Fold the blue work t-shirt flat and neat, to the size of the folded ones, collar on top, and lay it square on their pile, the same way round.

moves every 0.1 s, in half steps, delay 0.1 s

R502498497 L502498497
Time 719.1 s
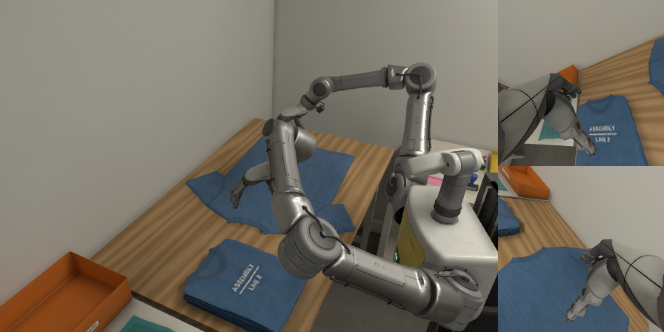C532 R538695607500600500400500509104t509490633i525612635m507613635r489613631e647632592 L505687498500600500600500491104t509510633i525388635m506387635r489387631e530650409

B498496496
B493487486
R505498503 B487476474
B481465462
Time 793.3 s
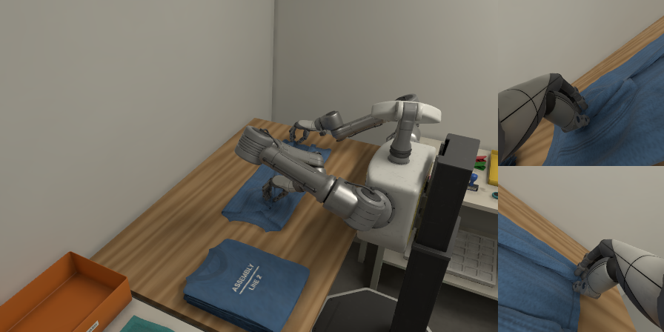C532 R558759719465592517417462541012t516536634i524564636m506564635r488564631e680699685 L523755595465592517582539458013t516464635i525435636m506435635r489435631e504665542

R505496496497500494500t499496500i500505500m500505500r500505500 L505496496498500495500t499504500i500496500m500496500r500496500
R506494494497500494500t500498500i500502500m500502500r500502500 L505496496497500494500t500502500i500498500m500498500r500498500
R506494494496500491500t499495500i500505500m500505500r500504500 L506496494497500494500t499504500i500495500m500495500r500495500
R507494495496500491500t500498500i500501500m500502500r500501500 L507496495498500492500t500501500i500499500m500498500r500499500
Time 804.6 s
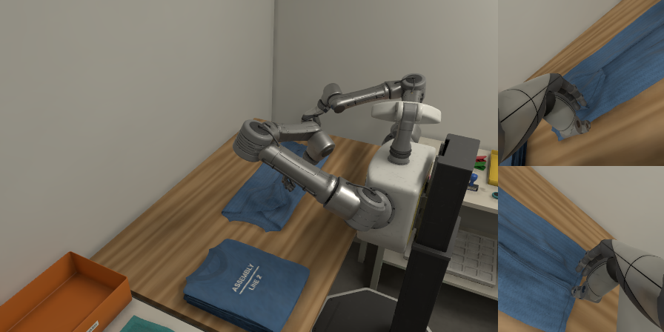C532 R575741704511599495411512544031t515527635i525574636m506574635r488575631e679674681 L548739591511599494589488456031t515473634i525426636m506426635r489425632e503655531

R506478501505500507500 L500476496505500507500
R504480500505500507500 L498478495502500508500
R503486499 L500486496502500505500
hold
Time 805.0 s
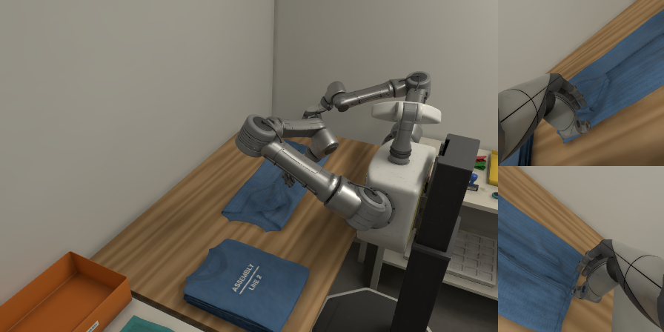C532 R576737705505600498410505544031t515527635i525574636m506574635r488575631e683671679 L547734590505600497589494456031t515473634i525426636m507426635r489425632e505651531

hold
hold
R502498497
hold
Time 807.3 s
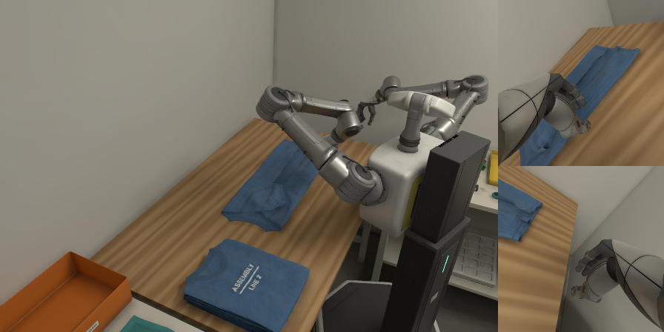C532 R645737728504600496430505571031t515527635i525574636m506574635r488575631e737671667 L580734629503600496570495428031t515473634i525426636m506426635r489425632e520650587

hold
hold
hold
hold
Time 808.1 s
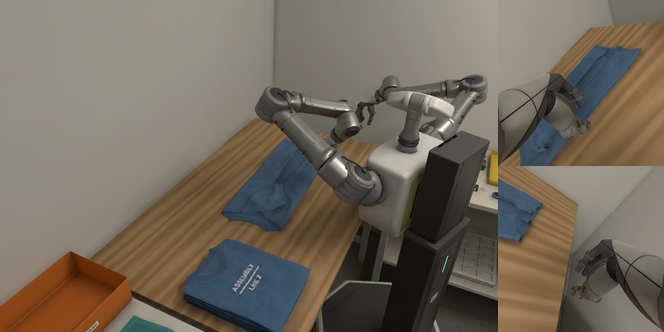C532 R645737727504600496430505571031t515527635i525574636m506574635r488575631e737671667 L580734629504600496570495429031t515473634i525426636m506426635r489425632e520650587

L519512486490490481500e496508500
L529514482487484474500e490516501
L539514480483480465500e488520500
L549512482480474459500e488520500
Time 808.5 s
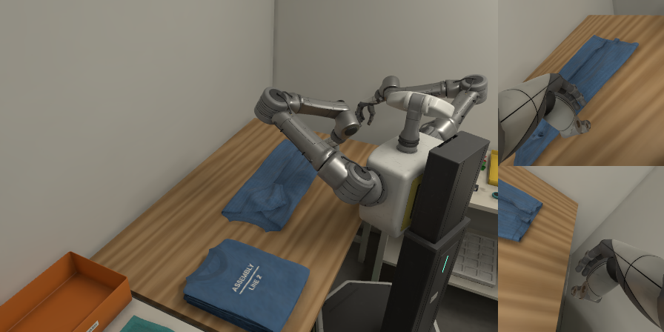C532 R645737728504600496430505571031t515527635i525574636m506574635r488575631e737671667 L585737627517598490573480435031t515473634i525426636m506426635r489425632e519652587

L559506485476466450500e482530499
L569496491472458443500e479536500
L573482504471452438500e479534497
L575468522471444433500e477538496
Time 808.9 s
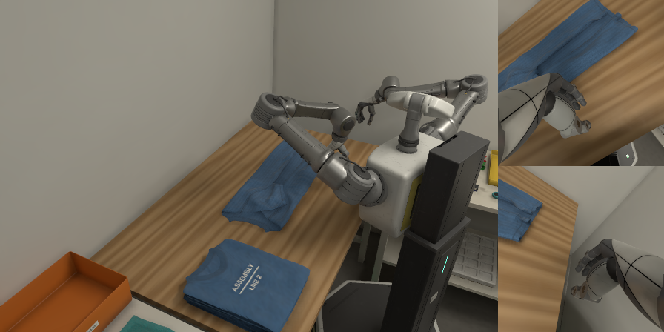C532 R645737728504600496430505571031t515527635i525574636m506574635r488575631e737670667 L599738624553583482573444461031t515473634i525426636m506426635r489425632e516657587

L571454545467432429500e475544495
L557442571464424425500e474546493
L535434602462416424500e473550492
L504430631461408423500e473554492
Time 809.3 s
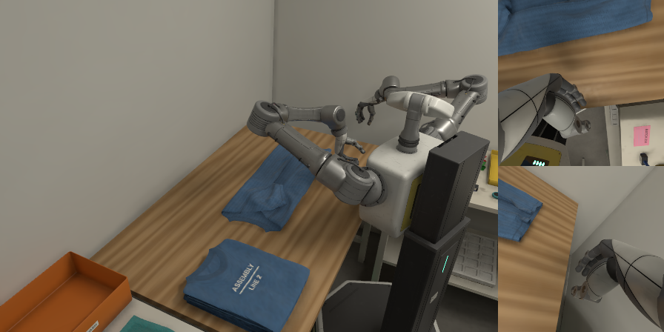C532 R645737728504600496430505571031t515527635i525574636m506574635r488575631e737671667 L616727634591542503542410509031t515473634i525426636m506426635r489425631e512665587

L465436657458400424500e472556489
L421454674455394424500e473558487
L374478679452390427500e474558485
L330508673450386430500e476564486
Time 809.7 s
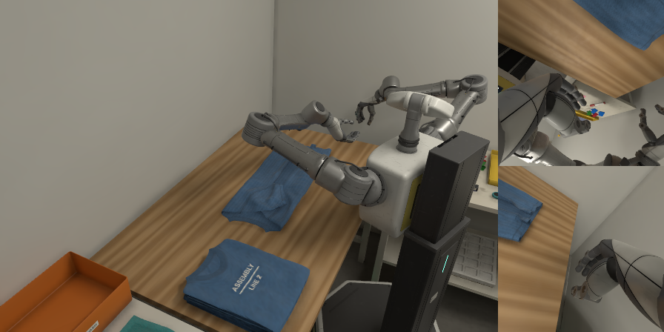C532 R645737728504600496430505571031t515527635i525574636m506574635r488575631e737671667 L610712670578503562469416544031t515473634i525426636m506426635r489425631e507675585

L290544653449382432500e478562486
L270572623449382435500e481558485
L293554611457388437500
L369480619475402442500e533528548
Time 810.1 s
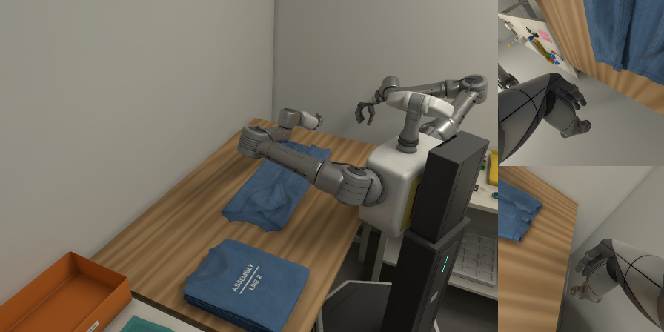C532 R645737728504600496430505571031t515527635i525574636m506574635r488575631e737671667 L565721706508515599408462513031t515473634i525426636m506426635r489425631e503686582

L451420619484416447500e564510582
L505410597481428448500e577508587
L528438564474438449500e581510580
L522482531464446445500e575510567
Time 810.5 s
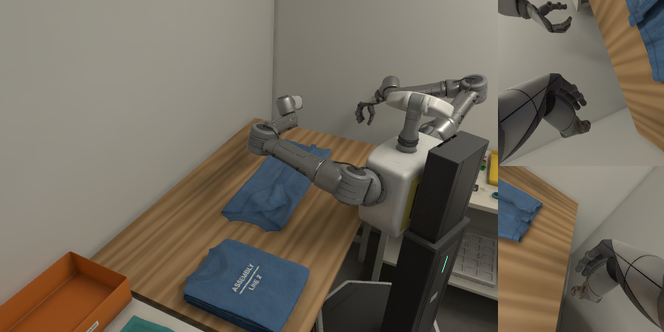C532 R645737728504600496430505571031t515527635i525574636m506574635r488575631e737670667 L547712730460540582410499456031t515473634i525426636m506426635r489425631e514688596

L499526497455452441500e550514542
L475556470452456439500e522516517
L468566455453460444500
L477562451457466450500
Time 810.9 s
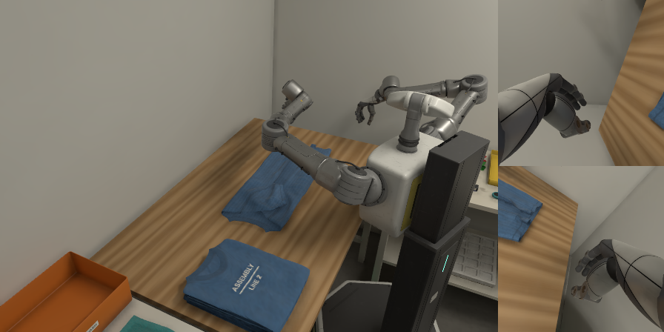C532 R645737728504600496430505571031t515527635i525574636m506574635r488575631e737670667 L546718730462580546436513425031t515473634i525426636m506426635r489425631e524690605

L490548453461474455500
L499538456466480463500
L505526462472484468500
L506518469477488476500
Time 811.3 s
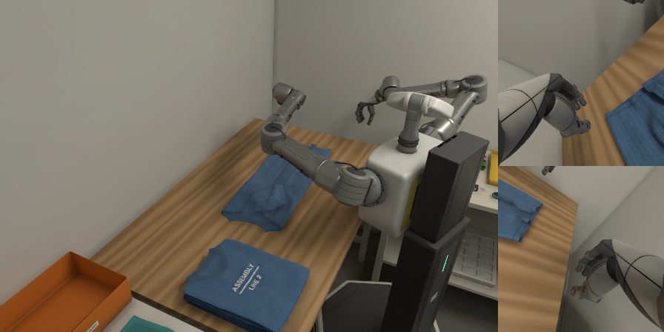C532 R645737728504600496430505571031t515527635i525574636m506574635r488575631e737671667 L545731719486598514457506410031t515473634i525426636m506426635r489425631e523693604

L504512477484492484500
L504506484491496491500
L502500492496498495500
hold
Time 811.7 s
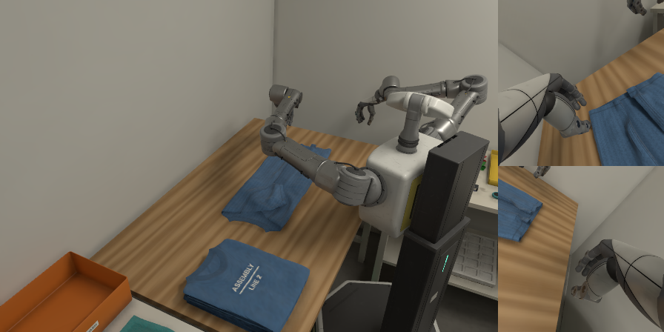C532 R645737728504600496430505571031t515527635i525574636m506574635r488575631e737671667 L546734714499600500463500407031t515473634i525426636m506426635r489425631e523694604

hold
hold
hold
R492498493500494500500 Lt500501500i500499500m500499500r500499500
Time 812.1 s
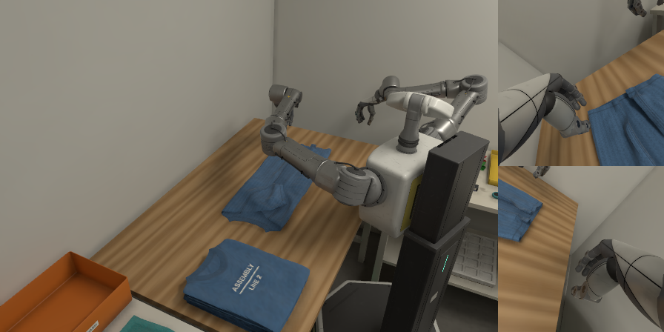C532 R645737728504600496430505571031t515527635i525574636m506574635r488575631e737671667 L546734714500600499463500407031t515473634i525426636m506426635r489425631e523694604

R486498488500488500500 L501500498
R483498486502484501500t500498500i500502500m500502500r500502500 Li500499500m500499500r500499500
R480498487502482501500t500499500i500501500m500501500r500501500 L501502498t500502500i500499500m500498500r500498500
R478498486500482500500t500498500i500502500m500502500r500502500 L501502498i500499500m500499500r500499500
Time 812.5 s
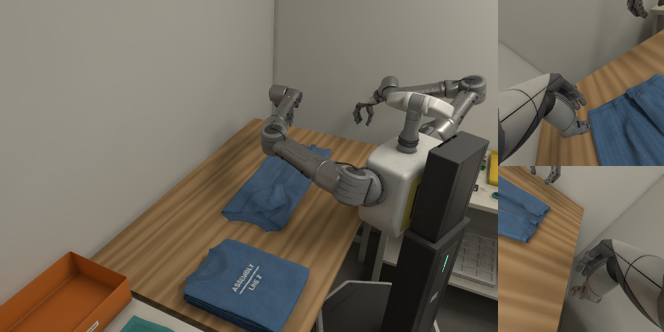C532 R642737726504600497424505564032t515526635i525575636m506575635r488576631e737671668 L546735714500600499463500407033t515474634i525425636m507424635r489424632e524694605

R478498486500480500500t500499500i500501500m500501500r500501500 L503502499500502500500i500498500m500499500r500499500
R478498483502478501500t500498500i500502500m500502500r500502500 L503502499t500501500m500499500r500499500
R476500482502478501500t500499500i500501500m500501500r500501500 L503502499t500502500m500498500r500498500
R476500482499478502500t500498500i500502500m500502500r500502500 L501502498i500499500
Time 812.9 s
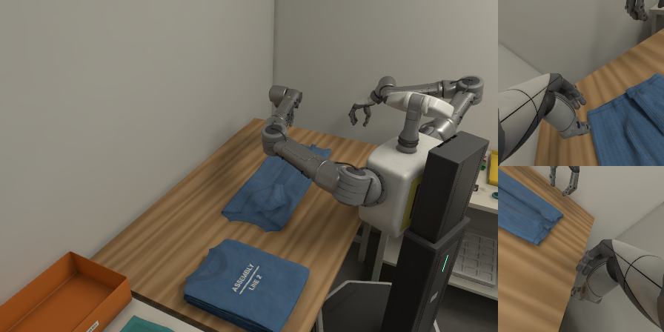C532 R637737723504600499415504552036t514525635i525577636m506577635r488578631e735673670 L547736715500600499463499407037t514475634i525423636m507423635r489422632e524695605

R473500483499476502500t500499500i500501500m500501500r500501500 L500502500i500499500
R471500482502474501500t500498500i500502500m500502500r500502500 L502504501499502502500t500501500i500498500m500499500r500499500
R474500481502474501500i500501500m500501500r501500500 L504504500t500502500m500499500r500499500
R474502481499474502500t500498500i500502500m500502500r500502500 L503504499m500498500r500498500
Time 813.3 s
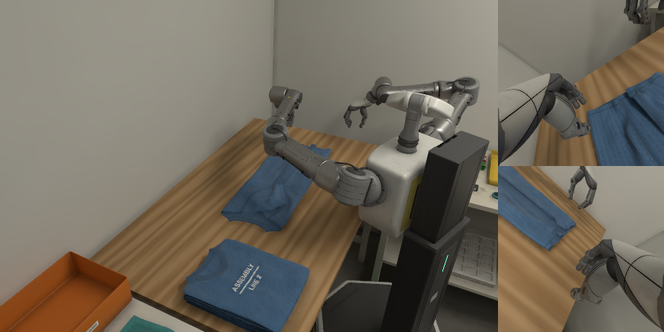C532 R631738720504600500406503535039t514523634i525579636m506579635r488579631e733675673 L547737715499600499462499408040t514477634i525421636m507421635r489421632e526695606

R471502482499474502500i500500499m500501500r500501500 L502504501i500499500
R470502481499472502500t500498500i500502500m500502500r500502500 L502506501t500501500i500499500
R470502481499472502500i500501500m500501500 L503506499t500502500i500498500m500499500r500499500
R471502482502472501500t500498500i500502500m500502500r500502500 L503506499500502500500m500499500r500499500
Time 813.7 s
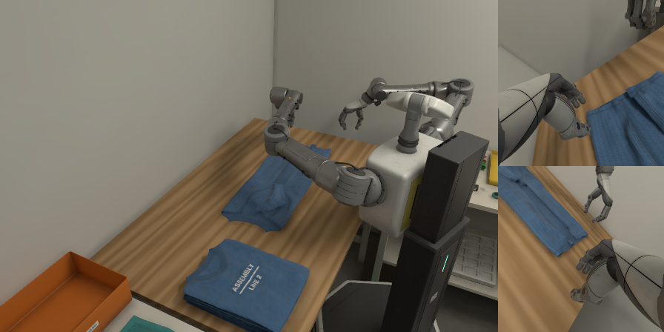C532 R625739716502600500401502515043t514522634i525580635m506581635r489581631e729678677 L548739716499600499462498408043t514479634i525420636m507419635r489419632e527696607

R471502482502472501500m500501500r500501500 L502506501m500499500r500499500
R472504480499470502500t500498500m500501500r500501500 L502506501t500501500i500499500m500499500r500499500
R471504482499470502500i500501500 L502506501499500502500m500499500r500499500
R473504483499472502500m500501500r500501500e468516524 L504508500e516496512
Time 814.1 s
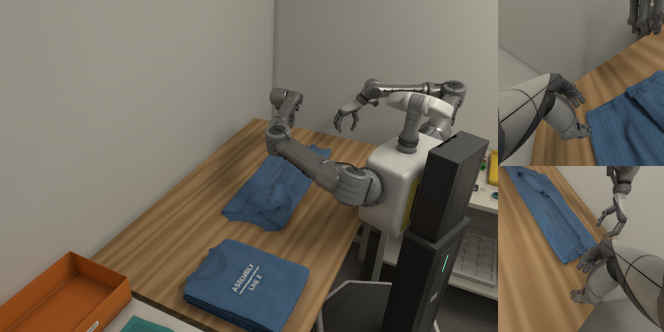C532 R619740713501600500400501492046t513520634i525581635m506582635r489582631e724682682 L548740717499600498461498408046t514480634i525418636m507418635r489418632e528697608

R473506483499472502500 L504508500
R473506483499472502500 L503506499500502500500
R474504485501472503500 L502508501
R477504485501472503500 L503508502
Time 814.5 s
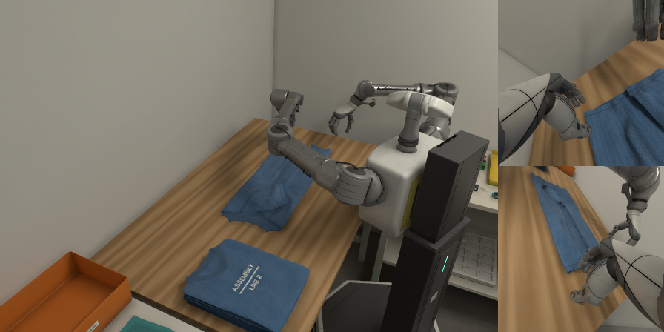C532 R612741709500600500404500471047t513519634i525582635m506583635r489583631e718686687 L549743718499600498460497408047t514480634i525418636m507418635r489417632e530697609

R477506485500474500500 L504510500499500502500
R477508485500474500500 L503510499
R477508487499474502500 L502508501
R477510487499474502500 L502508501
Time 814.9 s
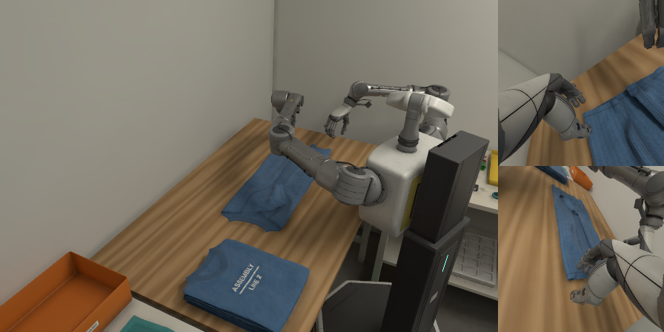C532 R607743707499600500412499452047t513519634i525582635m506583635r489583631e711690690 L549745719498600497460496408047t514480634i525418636m507418635r489417632e532698610

R478510486499476502500 L504508500498502499500
R480510487499478502500 L504510500
R482510487499478502500 L504510500499500502500
R483512490499478502500 L503510499
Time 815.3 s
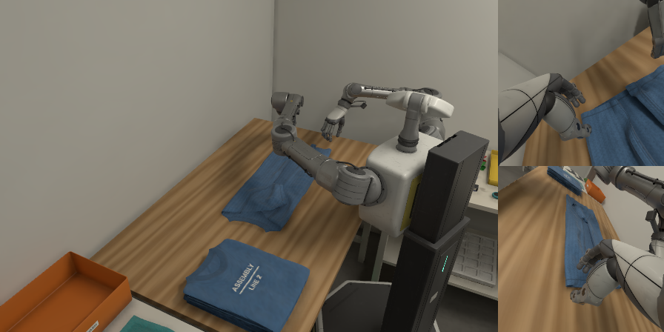C532 R603746704498600498422497437047t513519634i525582635m506583635r489583631e704695694 L550748720498600496459496409047t514480634i525418636m507418635r489417632e535699612

R483512490497480501500 L501508498
R483512490497480501500e464514512 L503508499
R485510489500482500500 L503510499500502500500
R487510490500482500500 L503508499
